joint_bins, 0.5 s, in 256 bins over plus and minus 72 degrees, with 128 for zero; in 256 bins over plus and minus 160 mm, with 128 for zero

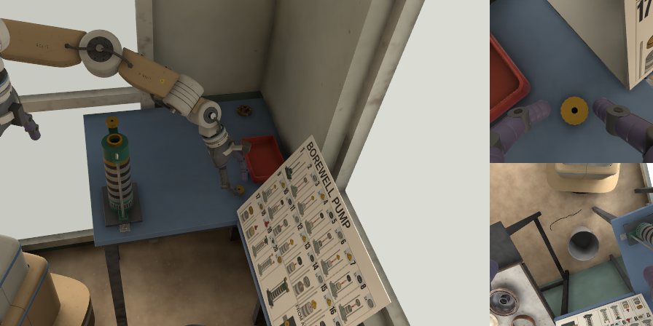R joints 169 -16 -143 66 -52 95 78, 340 -66 443, 0 0 -100, 0 100 0, 126, tips 0 -74 146, 0 74 147. L joints 92 18 -128 35 -33 20 -154, 671 325 37, 49 -10 -86, -21 -98 0, 37, tips 0 27 146, 0 -26 147. Torso joints 420. Base. Camera 717 -531 1080, -3 67 -75, 98 18 11

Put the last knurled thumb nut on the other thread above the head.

128 128 128 128 128 128 128 255 128 128 128 128 128 128 129 129 128 130 128 127 127 75 128 128 128 128 128 128 128 128 128 128
